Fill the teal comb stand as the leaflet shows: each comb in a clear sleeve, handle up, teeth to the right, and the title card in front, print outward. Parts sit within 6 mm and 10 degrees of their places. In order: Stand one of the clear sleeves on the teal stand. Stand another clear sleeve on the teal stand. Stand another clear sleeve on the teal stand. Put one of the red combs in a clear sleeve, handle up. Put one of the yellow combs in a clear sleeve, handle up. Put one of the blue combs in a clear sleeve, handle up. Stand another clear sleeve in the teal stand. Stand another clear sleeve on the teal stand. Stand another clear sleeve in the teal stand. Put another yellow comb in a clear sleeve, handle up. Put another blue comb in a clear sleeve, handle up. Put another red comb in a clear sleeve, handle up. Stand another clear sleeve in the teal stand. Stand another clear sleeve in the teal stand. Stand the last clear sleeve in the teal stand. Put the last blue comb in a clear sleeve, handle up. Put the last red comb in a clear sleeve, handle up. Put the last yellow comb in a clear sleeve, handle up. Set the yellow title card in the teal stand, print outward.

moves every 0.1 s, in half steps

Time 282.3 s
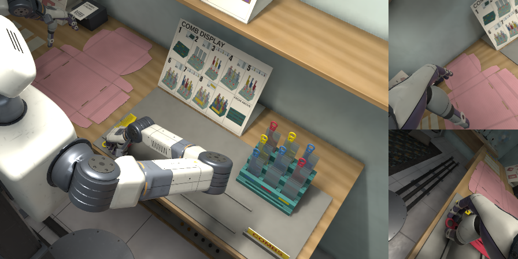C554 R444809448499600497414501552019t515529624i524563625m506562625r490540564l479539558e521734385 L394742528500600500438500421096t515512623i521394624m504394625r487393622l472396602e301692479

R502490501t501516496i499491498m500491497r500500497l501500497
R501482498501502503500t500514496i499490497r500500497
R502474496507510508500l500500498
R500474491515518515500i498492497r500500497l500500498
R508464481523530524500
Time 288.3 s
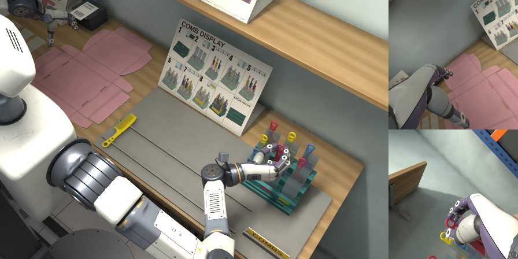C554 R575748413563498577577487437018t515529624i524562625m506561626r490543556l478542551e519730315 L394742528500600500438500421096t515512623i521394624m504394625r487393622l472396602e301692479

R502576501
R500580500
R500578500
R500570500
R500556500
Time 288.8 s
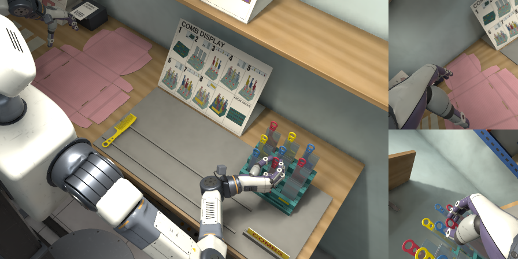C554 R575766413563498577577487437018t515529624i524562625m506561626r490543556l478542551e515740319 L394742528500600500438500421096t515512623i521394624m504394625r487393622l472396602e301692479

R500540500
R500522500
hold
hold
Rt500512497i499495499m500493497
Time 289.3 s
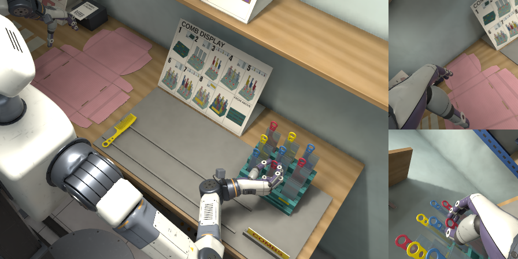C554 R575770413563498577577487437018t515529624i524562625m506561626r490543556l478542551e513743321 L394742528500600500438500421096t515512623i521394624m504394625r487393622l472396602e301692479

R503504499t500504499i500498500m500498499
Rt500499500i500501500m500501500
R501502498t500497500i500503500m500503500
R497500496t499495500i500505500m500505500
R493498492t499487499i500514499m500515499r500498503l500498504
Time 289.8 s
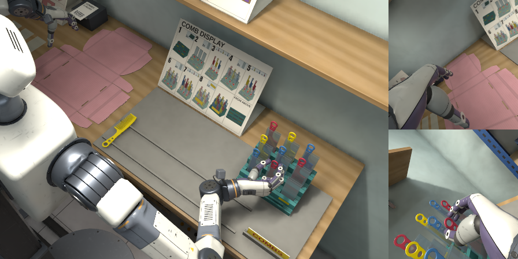C554 R575771412563498577577487437028t515524624i524567626m506566626r490543556l478542551e513743321 L394742528500600500438500421096t515512623i521394624m504394625r487393622l472396602e301692479

R485492481t500491500i500511500m500512500r500499503l500499503e507482483
R477488472498498499500t500495500r500498506l501498506
R477488472494490494500l501500503
R477488479489480487500t500501500r500500502l500500503
R469488486481466476500r500500502l500500502
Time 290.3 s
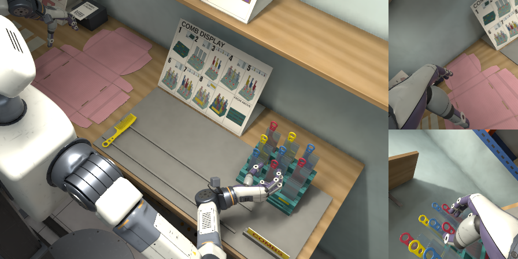C554 R569768407556499583581479445045t515517624i524577626m506576626r490541562l478540557e515736314 L394742528500600500438500421096t515512623i521394624m504394625r487393622l472396602e301692479

R451488489474454468500r500500502
R424492498469444461500
R399496509468440458500r500500502l500500501
R378502525466438457500
R368506533468440458500
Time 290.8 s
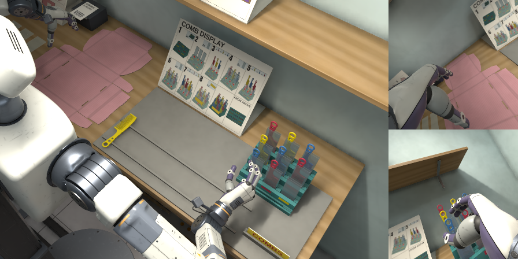C554 R545767410514512598582443495045t515517624i524577626m506577626r490541565l478540559e517723307 L394742528500600500438500421096t515512623i521394624m504394625r487393622l472396602e301692479

R364510542470444459500r500499501
R365514548471446461500l501499501
R364516554473450462500
R366518555473452465500
R365520557475454466500e506516519
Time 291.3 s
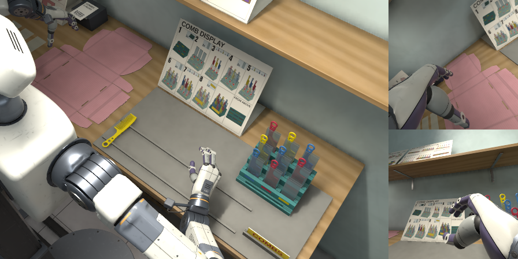C554 R511772421480536591553426541045t515517624i524577626m506577626r490540566l479539560e518722307 L394742528500600500438500421096t515512623i521394624m504394625r487393622l472396602e301692479

R366520559475454466500
R366522564475454466500
R366526564475454466500
R367528565476456464500
R367528565474456463500
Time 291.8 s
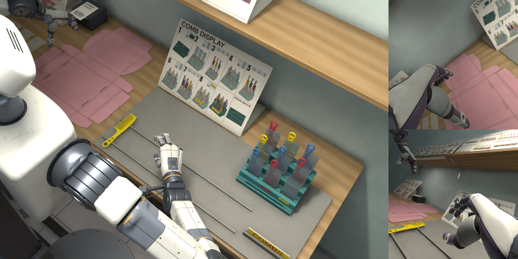C554 R478780435464562570510428569045t515517624i524577626m506577626r490540566l479539560e518731315 L394742528500600500438500421096t515512623i521394624m504394625r487393622l472396602e301692479

R365530568473454462500
R367534569471452461500
R369538570469450461500
R371542571466446457500
R381546568464444453500e470562673
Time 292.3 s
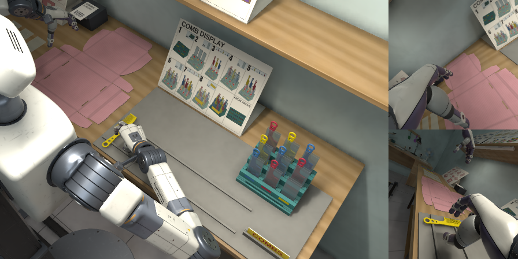C554 R446791450468588535458453578045t515517624i524577626m506577626r490540566l479539560e511753338 L394742528500600500438500421096t515512623i521394624m504394625r487393622l472396602e301692480

R393550563462442452500e472536690
R417548548465446456500
R443542533469454461500
R469534520475464471500
R483526511480472478500
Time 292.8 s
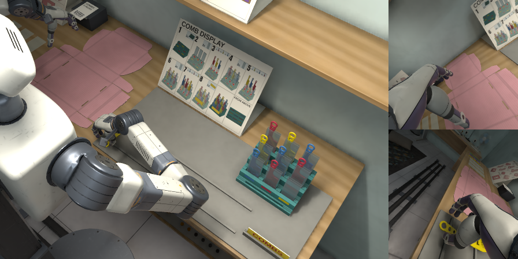C554 R431802458492600501421493560045t515517624i524577626m506577626r490540566l479539560e505756377 L394742528500600500438500421096t515512623i521394624m504394625r487393622l472396602e301692480

R493516505487482486500
R496510503493490492500
R499504502497496496500
R500502500499498497500
hold
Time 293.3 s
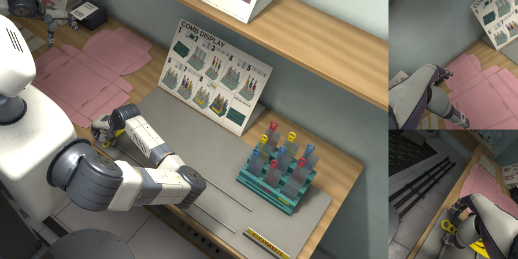C554 R431804458498600496416500555045t515517624i524577626m506577626r490540566l479539560e503754384 L394742528500600500438500421096t515512623i521394624m504394625r487393622l472396602e301692479

hold
hold
R500514500t500505500i500494500m500494500
R500526500502500501500
R498530499i500494499m500494499
R498520499t500504500i500494500m500494500
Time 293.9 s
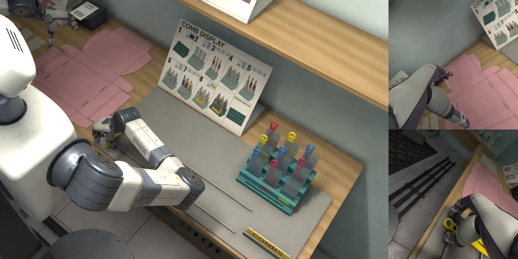C554 R431809459498600497416500555033t515522624i524570625m506570625r490540566l479539560e502755384 L394742528500600500438500421096t515512623i521394624m504394625r487393622l472396602e301692479

R498510499t500504500i500495500m500495500
R500504500t500504500i500495500m500495500
Rt500504500i500494500m500494500
Rt500504500i500495500m500495500
Rt500504500i500495500m500495500
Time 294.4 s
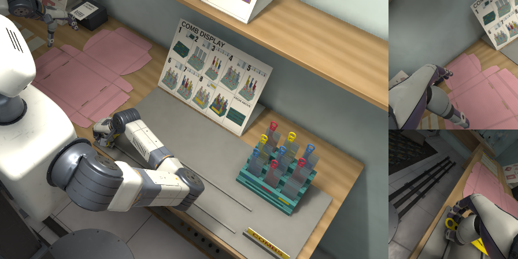C554 R431809458498600497416500555021t515526625i524562626m506562626r490540566l479539560e502756383 L394742528500600500438500421096t515512623i521394624m504394625r487393622l472396602e301692479

Rt500502499i500498499m500499499
Rt501508498i499496498m500497498r500501499l500501499
Rt501514496i499494498m500495497r500500497l500500497
Rt501517496i498492498m500493497l501500497
R500498500r500500497l501500497
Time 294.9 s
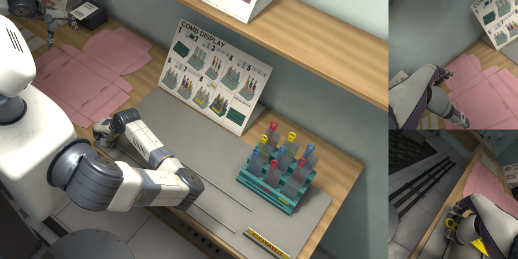C554 R431809458498600497416500555018t515528624i524561625m506561625r490540564l479539557e502756383 L394742528500600500438500421096t515512623i521394624m504394625r487393622l472396602e301692479

R500490500m499492497r500500497l501501497
R500482500502502501500r500500497
R502474496507508508500r500500497l500500498
R505472491514518517500m500493497r500500497l500500498
R515462481524530527500
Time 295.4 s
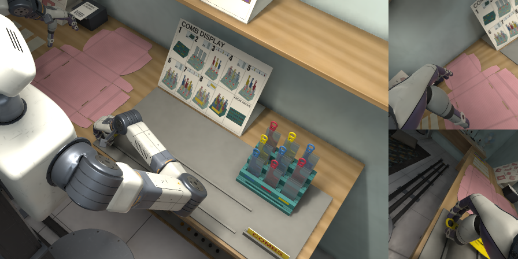C554 R431804458491599504421490561018t515528624i523561626m506561625r491540559l479540553e504756379 L394742528500600500438500421096t515512623i521394624m504394625r487393622l472396602e301692479

R531450469532540533500r500501498l500501498
R556436451540550540500
R579426438545554543500
R599422426549554545500r499501499l500501499
R610424423548548542500
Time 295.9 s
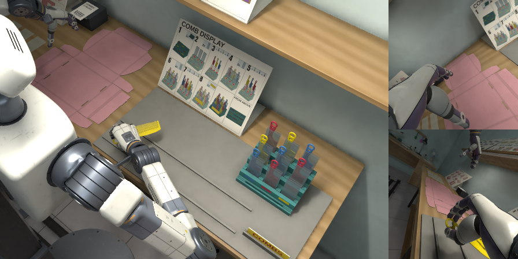C554 R447787446469583546462445574018t515528624i523561626m506561625r490541557l479541551e508755338 L394742528500600500438500421096t515512623i521394624m504394625r487393622l472396602e301692479

R614430423544544537500
R618434425540540535500r500501499
R619438428539538533500
R623438428539536533500
R623442428537534532500
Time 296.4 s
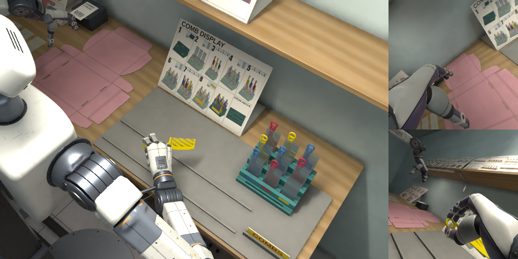C554 R476769429469553579504418557018t515528624i523561626m506561625r490542556l478542551e515731310 L394742528500600500438500421096t515512623i521394624m504394625r487393622l472396602e301692479

R625444429536532531500
R628446431536532531500
R626448434537530529500
R628450435537530529500
R628450435536530531500
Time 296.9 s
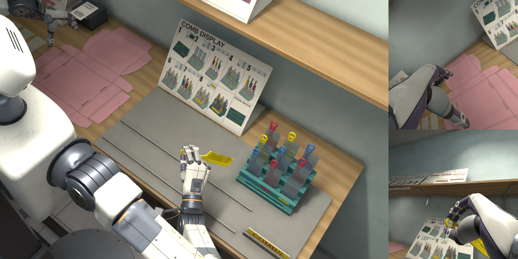C554 R507755413482520596537411526018t515528624i523561626m506561625r490542556l478541551e517715303 L394742528500600500438500421096t515512623i521394624m504394625r487393622l472396602e301692479

R632452437536530531500
R631456439537528532500
R632456442539528533500
R633458443540530535500
R634460445541532538500
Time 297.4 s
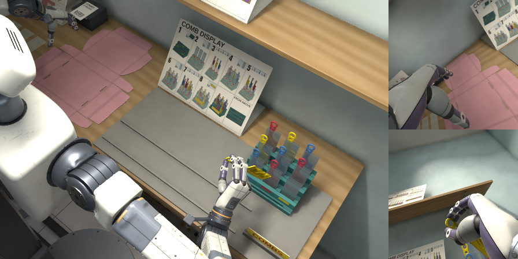C554 R539743399504487599562422488018t515528624i523561626m506561625r490542556l478541551e519710302 L394742528500600500438500421096t515512623i521394624m504394625r487393622l472396602e301692479

R637464449542532543500
R637468456547534548500
R633472465549536552500e501522510
R613484479545534552500
R588494493541530547500
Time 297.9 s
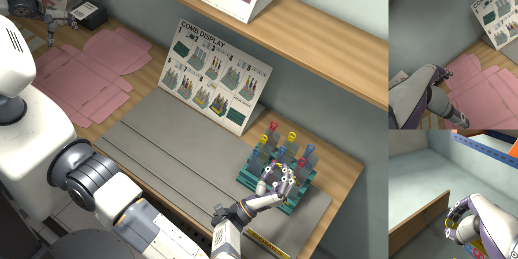C554 R571735390539461584577463447018t515528624i523561626m506561625r490542556l478541551e519714304 L394742528500600500438500421096t515512623i521394624m504394625r487393622l472396602e301692479

R559504505533526540500
R535508510526520532500
R519508510515514522500
R511504508509508514500
hold
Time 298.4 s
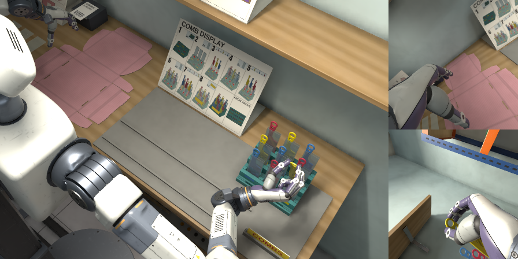C554 R579736391557458571574488434018t515528624i523561626m506561625r490542556l478541551e517723307 L394742528500600500438500421096t515512623i521394624m504394625r487393622l472396602e301692479

R502502501501502503500
R500502500
Rt500515495m500494498r500501499
hold
R504500502
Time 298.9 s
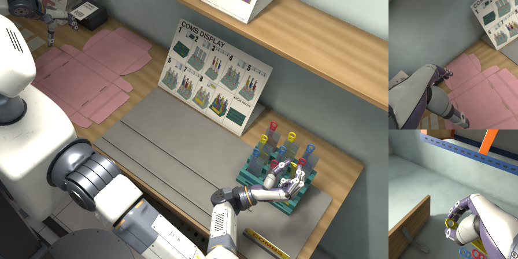C554 R579736391558458570574489433018t514528624i523561626m506561625r490543556l478541551e517723307 L394742528500600500438500421096t515512623i521394624m504394625r487393622l472396602e301692479

R507502504
R507506504
R504512502
R500514500
R499514497
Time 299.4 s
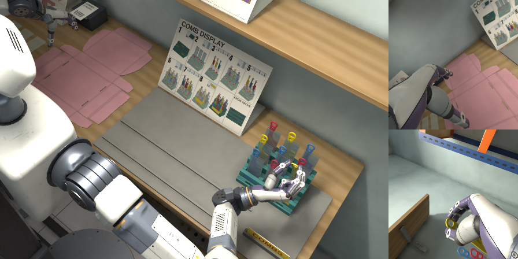C554 R580738392558458570574489433018t514528624i523561626m506562625r490543556l478541551e517725308 L394742528500600500438500421096t515512623i521394624m504394625r487393622l472396602e301692479

R500512500
R502512501498500504500
R503508504
hold
hold
hold
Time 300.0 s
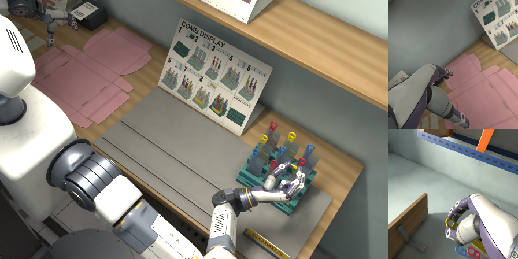C554 R580740392558460571574489433018t514529624i523562626m506562626r490543556l478541551e517726308 L394742528500600500438500421096t515512623i521394624m504394625r487393622l472396602e301692479

R500492500t502514496m499492497
R500482500
R500472500498500499500
R500472500
R500482500
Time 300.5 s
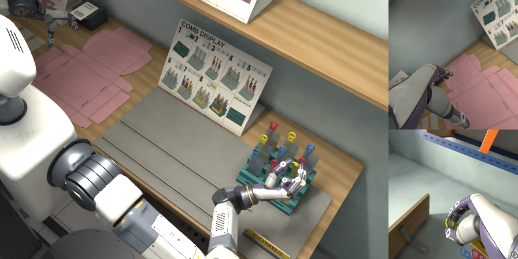C554 R580736392558460571574489433018t515528624i523562626m506561626r490543556l478541551e518723307 L394742528500600500438500421096t515512623i521394624m504394625r487393622l472396602e301692479

R500492500
hold
hold
hold
R496508498
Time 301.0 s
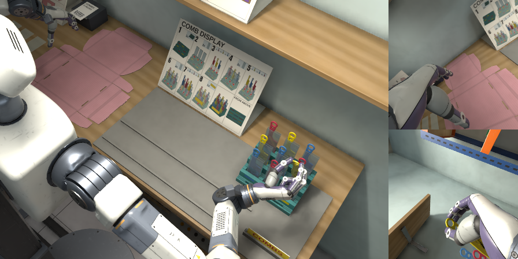C554 R580735392558460571574489433018t515528624i523562626m506561626r490543556l478541551e518722307 L394742528500600500438500421096t515512623i521394624m504394625r487393622l472396602e301692479

R496514495
R496518495
R497516496
R498516499
R498514499
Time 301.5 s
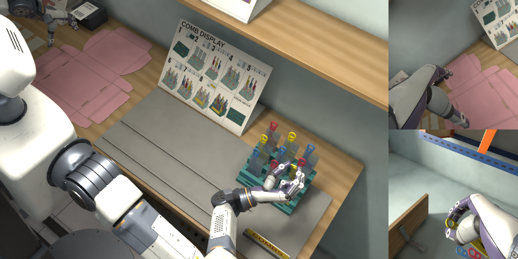C554 R579739391558460571574489433018t515528624i523562626m506561626r490543556l478541551e517724307 L394742528500600500438500421096t515512623i521394624m504394625r487393622l472396602e301692479

R501512503499500502500
R503510504496500503500
hold
R502502501499500502500
R500500500
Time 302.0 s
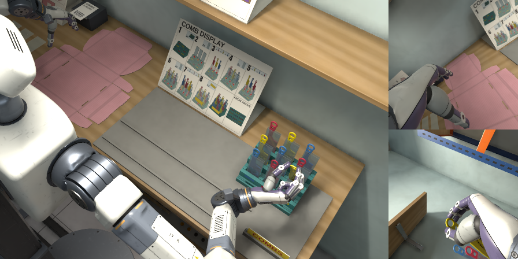C554 R580740392559462571574489433018t515528624i523562626m506561626r490543556l478541551e517725308 L394742528500600500438500421096t515512623i521394624m504394625r487393622l472396602e301692479

hold
hold
hold
R511498513489502508500
R522496526477502517500
R528496536470502522500
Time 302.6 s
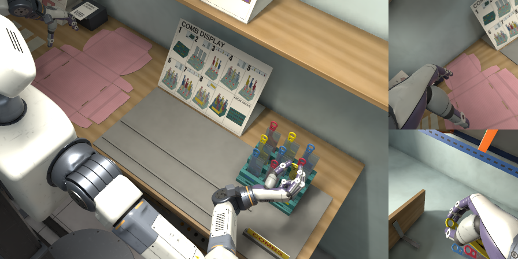C554 R582740394561470573574488434018t515528624i523562626m506561626r490543556l478541551e517724308 L394742528500600500438500421096t515512623i521394624m504394625r487393622l472396602e301692479

R530506537470502522500
R531520535472502521500t499514496i499491497
R529536530476502519500e509506516
R519548519484502512500
R509562509
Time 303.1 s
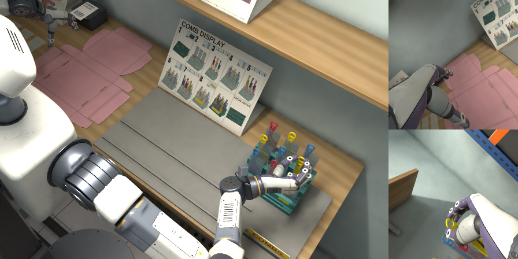C554 R588747402565495576575486435018t514528624i524561625m506561626r490543556l478541551e520724311 L394742528500600500438500421096t515512623i521394624m504394625r487393622l472396602e301692479

R501574503
R500578500
R500578500
R502570501
R499556502
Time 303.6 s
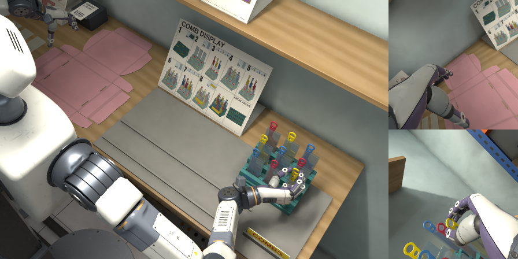C554 R589765402565496576575486435018t514528624i524561625m506561626r490543556l478541551e516736315 L394742528500600500438500421096t515512623i521394624m504394625r487393622l472396602e301692479

R499540502
R500522500
hold
hold
hold
R500502500t501507499i500496499m500496499
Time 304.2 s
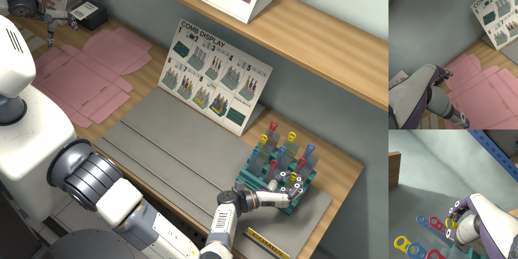C554 R589770403565496576575486435018t514528624i524561625m506561626r490543556l478541551e514739317 L394742528500600500438500421096t515512623i521394624m504394625r487393622l472396602e301692479

R500504500t499500500i500499500m500499500
Rt500498500i500502500m500502500
R498500499t500497500i499504500m500504500
R497500496t500493500i500511500m500512500r500499502l500499501
R493498492t500493500i500511500m500510500r500497503l501497503
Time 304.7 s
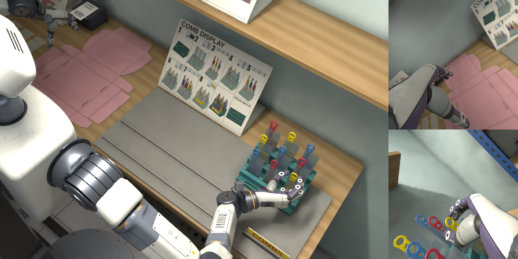C554 R588771402565496576575486435033t514522624i524569626m506569626r490542557l478541551e514739317 L394742528500600500438500421096t515512623i521394624m504394625r487393622l472396602e301692479

R485494481t500498500i500506500r500498506l500498505
R478488470498498499500m500501499r500499504e506466472
R477482467489492499500l500500502
R480482466476486498500r500500502l501500502
R475480457459476496500
